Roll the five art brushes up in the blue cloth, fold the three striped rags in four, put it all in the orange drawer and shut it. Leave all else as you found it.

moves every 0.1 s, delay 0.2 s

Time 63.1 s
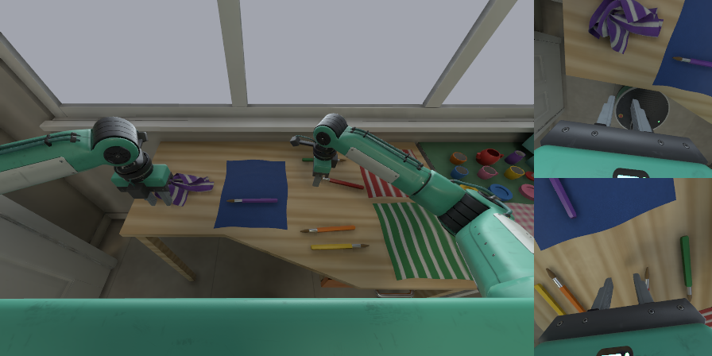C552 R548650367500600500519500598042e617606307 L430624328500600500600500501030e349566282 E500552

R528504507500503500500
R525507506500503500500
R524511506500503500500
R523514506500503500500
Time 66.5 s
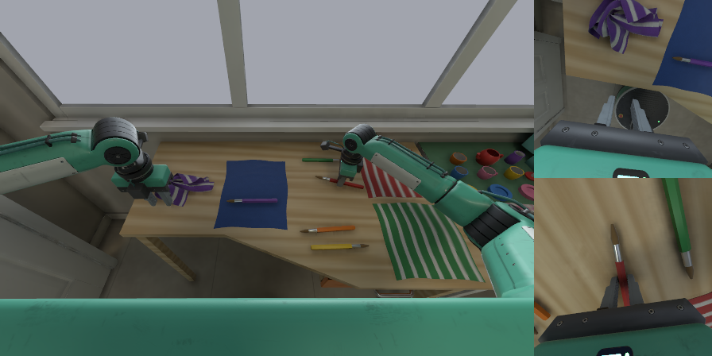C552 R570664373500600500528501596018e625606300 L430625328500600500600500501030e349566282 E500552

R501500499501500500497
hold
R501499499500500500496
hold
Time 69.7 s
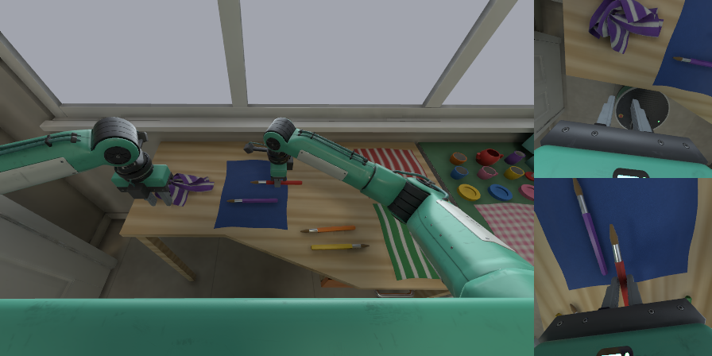C552 R507651363500600500501500600015e588610320 L430624328500600500600500501030e350566282 E500552

R477506496
R478508496
R480510495
R483511496501499500500
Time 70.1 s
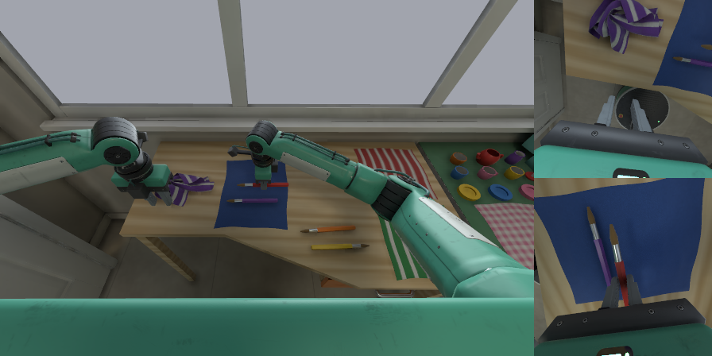C552 R496654361500600500499500600015e578611321 L430624328500600500600500501030e350566282 E500552

R487510497
R492509498
R497509499
R500509500
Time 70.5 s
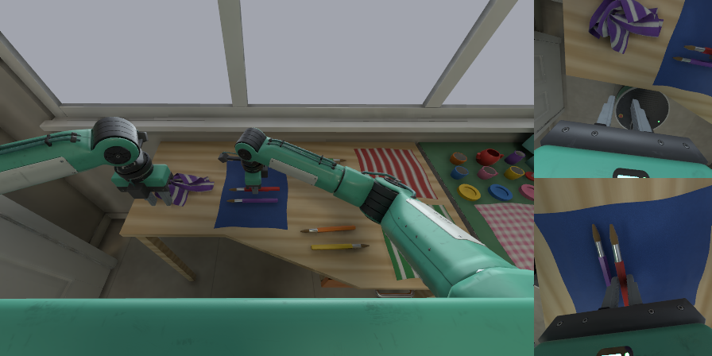C552 R490659360500600500498500600015e573612321 L430624328500600500600500501030e350566282 E500552

R501508500
R501507499
R501505498
R501503499
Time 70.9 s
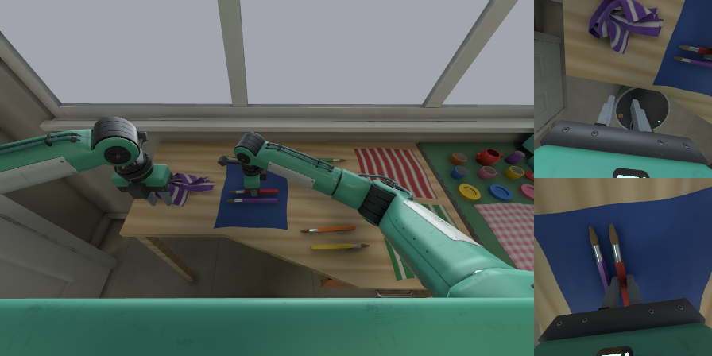C552 R490663360500600500498500600015e573614320 L430624328500600500600500501030e350566282 E500552

hold
hold
R501499499
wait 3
R501499499500500500510
R501499499500500500506
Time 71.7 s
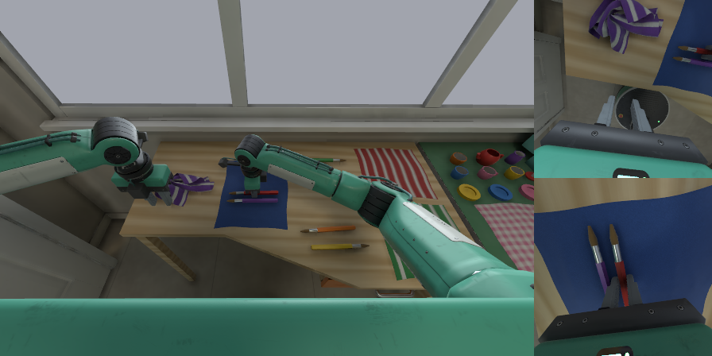C552 R490663360500600500498500600015e573614320 L430624328500600500600500501030e350566282 E500552

hold
hold
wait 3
R501495499
R501491499
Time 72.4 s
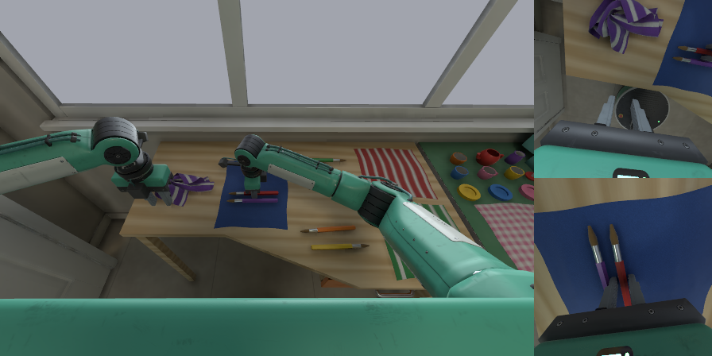C552 R490663360500600500498500600021e573614320 L430624328500600500600500501030e350566282 E500552

R501486500
R501483499
R501482499
R502484500500500500503
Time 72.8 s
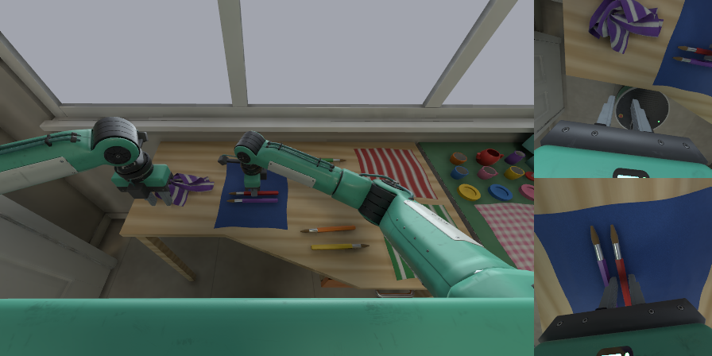C552 R490658360500600500498500600021e573613321 L430624328500600500600500501030e350566282 E500552

R505487501
R509490503500500500504
R516492506501500500500
R523493509502501500500
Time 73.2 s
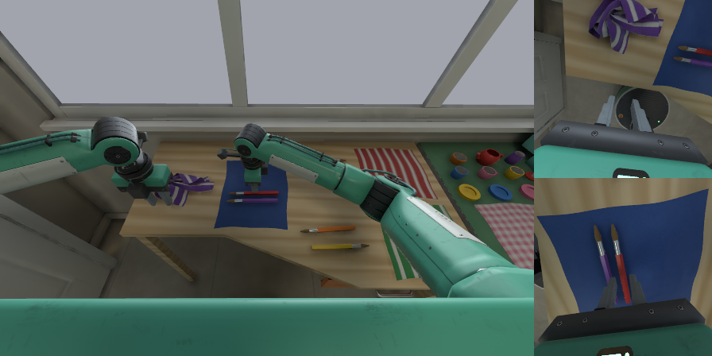C552 R492653361500600500498500600026e575611322 L430624328500600500600500501030e350566282 E500552

R530493513502501500500
R535493515502500500503
R539493517503500500500
R542494519503501501500
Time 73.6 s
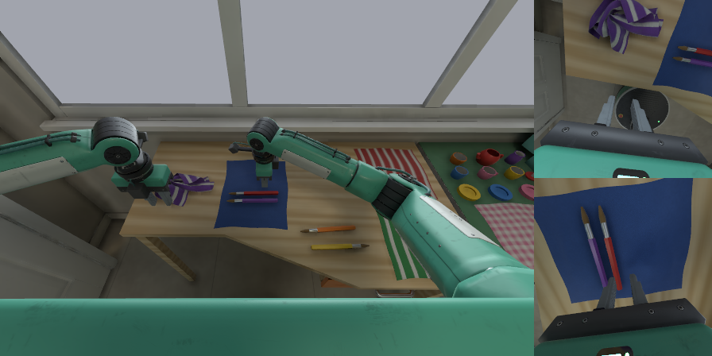C552 R503651366500600503499497600029e584609322 L430624328500600500600500501030e350566282 E500552

R544494520503501501500
R545495521503500500504
R544495521503500500500
R543496521503500500500
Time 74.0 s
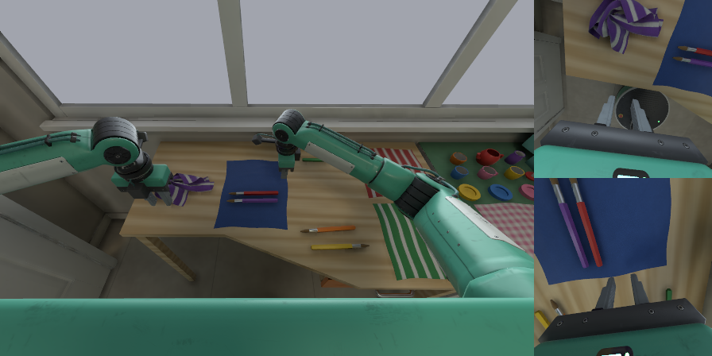C552 R520649375499600507500493600033e596606319 L430624328500600500600500501030e350566282 E500552

R541496520503501500500
R538497520503501500503
R534498518503500500500
R529499517503500500500
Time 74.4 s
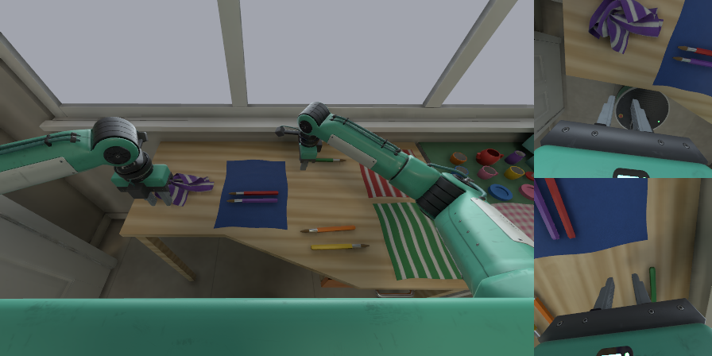C552 R537647384499599511501489599036e606603317 L430624328500600500600500501030e350566282 E500552

R525500517
R522503517502500500500
R521507517502500500500e504495501
R520510517502500500500
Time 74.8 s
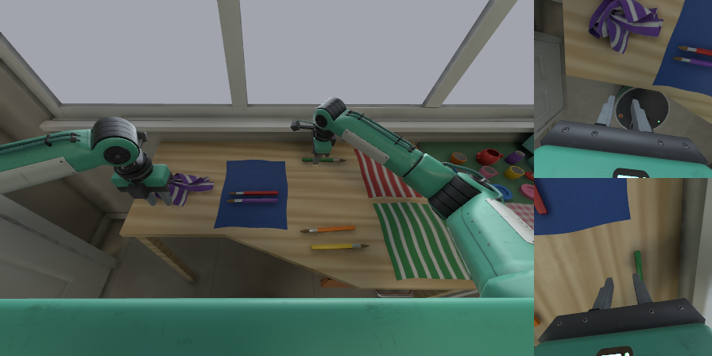C552 R548648391499599514500486599036e610601315 L430624328500600500600500501030e349566282 E500552

R518511516502500500500
R515511514
R511509510
R507505507501500500500
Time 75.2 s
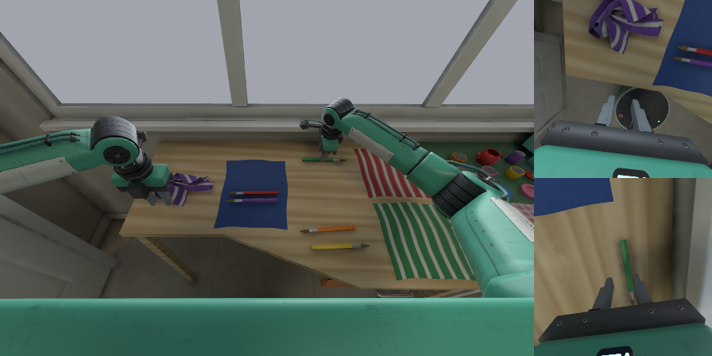C552 R556653399499599516500484599036e611600315 L430624328500600500600500501030e349565282 E500552

R503502503
R501500500
hold
hold
